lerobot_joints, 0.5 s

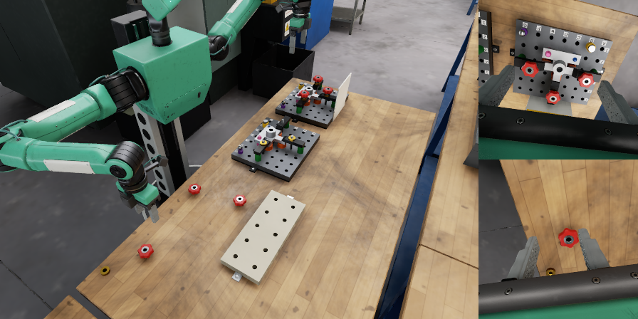R joints 118 78 -111 109 -82 94 -68, 495 -466 129, 0 1 -100, 99 14 0, 53. L joints 12 114 10 117 122 -98 39, 386 452 286, 0 -1 -100, -18 98 0, 110. Torso joints 567. Base. Camera 1070 -684 824, -50 54 -67, 75 66 -4
{"right_j1.pos": 118.1, "right_j2.pos": 77.7, "right_j3.pos": -111.1, "right_j4.pos": 108.9, "right_j5.pos": -82.1, "right_j6.pos": 94.0, "right_j7.pos": -67.7, "right_grip.pos": 48, "left_j1.pos": 11.9, "left_j2.pos": 114.3, "left_j3.pos": 9.7, "left_j4.pos": 116.9, "left_j5.pos": 121.9, "left_j6.pos": -97.5, "left_j7.pos": 38.9, "left_grip.pos": 100, "t1.pos": 567.2, "forward.pos": 0.0, "left.pos": 0.0, "turn_left.pos": 0.0}

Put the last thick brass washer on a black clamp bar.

{"right_j1.pos": 114.7, "right_j2.pos": 86.8, "right_j3.pos": -109.4, "right_j4.pos": 99.9, "right_j5.pos": -87.7, "right_j6.pos": 95.0, "right_j7.pos": -85.0, "right_grip.pos": 48, "left_j1.pos": 11.8, "left_j2.pos": 114.4, "left_j3.pos": 9.8, "left_j4.pos": 116.9, "left_j5.pos": 121.9, "left_j6.pos": -97.5, "left_j7.pos": 38.9, "left_grip.pos": 100, "t1.pos": 567.2, "forward.pos": 0.1, "left.pos": -0.2, "turn_left.pos": 0.0}
